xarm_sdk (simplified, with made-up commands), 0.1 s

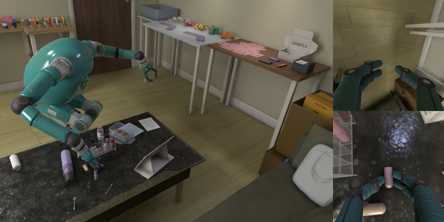R 427 -535 430, 37 24 -90, 71 -69 11, 16, tips 0 -16 146, 12 15 147, -12 18 146. L 560 414 575, 47 19 -86, 67 56 48, 27, tips 0 23 145, 12 -21 146, -12 -21 146. Base. Camera 895 -1522 1438, -9 85 -51, 99 14 6
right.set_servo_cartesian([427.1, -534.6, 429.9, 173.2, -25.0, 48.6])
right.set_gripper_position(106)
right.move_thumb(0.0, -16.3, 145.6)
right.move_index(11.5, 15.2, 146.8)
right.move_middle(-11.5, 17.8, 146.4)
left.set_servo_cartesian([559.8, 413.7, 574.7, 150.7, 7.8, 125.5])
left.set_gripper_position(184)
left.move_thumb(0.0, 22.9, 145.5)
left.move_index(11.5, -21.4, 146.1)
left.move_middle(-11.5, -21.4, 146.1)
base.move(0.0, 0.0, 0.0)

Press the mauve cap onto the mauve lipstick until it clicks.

right.set_servo_cartesian([425.7, -533.8, 428.7, 173.4, -24.9, 48.4])
right.set_gripper_position(0)
right.move_thumb(0.0, -14.8, 145.5)
right.move_index(11.5, 12.4, 146.6)
right.move_middle(-11.5, 13.5, 146.3)
left.set_servo_cartesian([559.9, 413.6, 574.8, 150.7, 7.8, 125.5])
left.set_gripper_position(188)
left.move_thumb(0.0, 23.6, 144.9)
left.move_index(11.5, -21.7, 146.2)
left.move_middle(-11.5, -21.7, 146.2)
base.move(0.0, 0.1, 0.0)
